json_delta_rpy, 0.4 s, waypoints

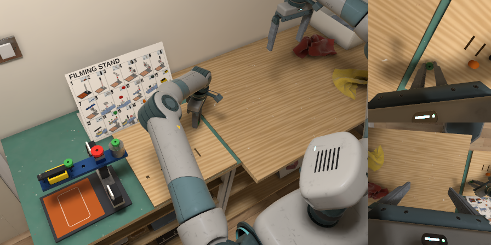R 682 -400 347, 0 0 -100, 0 100 0, 128. L 699 -42 33, 1 0 -100, -68 74 0, 24. Camera -92 431 1123, 57 -30 -76, -44 -90 2

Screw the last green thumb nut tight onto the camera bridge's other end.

{"right": {"position": {"x": 0.5, "y": 0.7, "z": 0.0}, "rotation": {"roll": -0.1, "pitch": 0.0, "yaw": 0.0}}, "left": {"position": {"x": 0.9, "y": 2.2, "z": 6.0}, "rotation": {"roll": 0.0, "pitch": 0.5, "yaw": 0.2}, "grip": 0.00}}
